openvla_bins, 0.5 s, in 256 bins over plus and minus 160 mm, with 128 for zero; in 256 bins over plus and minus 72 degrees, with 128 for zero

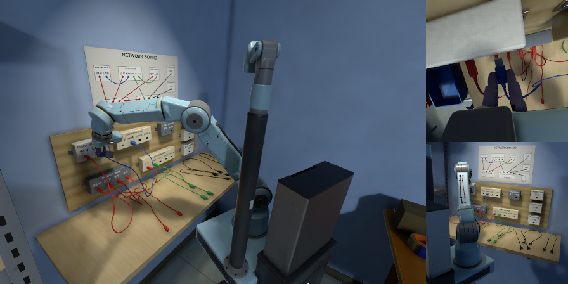R -464 46 791, -41 74 54, 57 -25 78, 15. Base. Camera 1496, 6 -93 -36

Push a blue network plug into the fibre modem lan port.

120 126 133 128 128 128 0 128 128 128
